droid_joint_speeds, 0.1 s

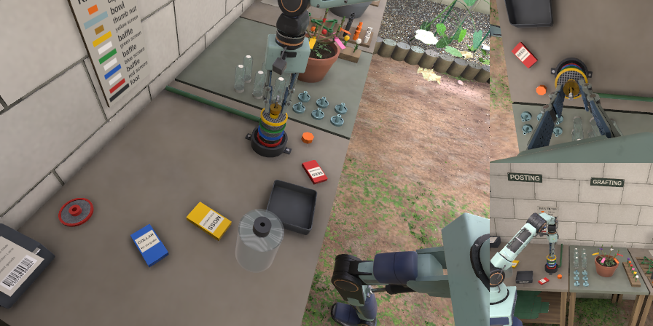R joints 55 50 39 75 -32 66 -118, 531 -326 161, -1 0 -100, 97 25 -1, 33. Torso joints 311. Base. Camera 468 301 666, 13 -62 -78, -95 -30 8

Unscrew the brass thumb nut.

[0.01, 0.04, 0.01, -0.06, 0.02, 0.06, -0.09, 0.83, 0.000, 0.000, 0.000, 0.00]
